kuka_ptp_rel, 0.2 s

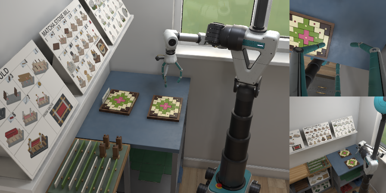R joints -62 2 81 126 -116 101 -54, -72 -503 987, 0 1 -100, -100 -3 0, 99, tips 0 -56 199, 48 28 200, -48 28 200. Torso joints 522. Base. Camera 1788 285 2198, -74 -39 -55, -46 89 0

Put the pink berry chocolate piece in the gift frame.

PTP_REL {A1 -0.01, A2 -0.05, A3 0.03, A4 -0.04, A5 0.00, A6 -0.02, A7 -0.09}
GRIP(99.8)
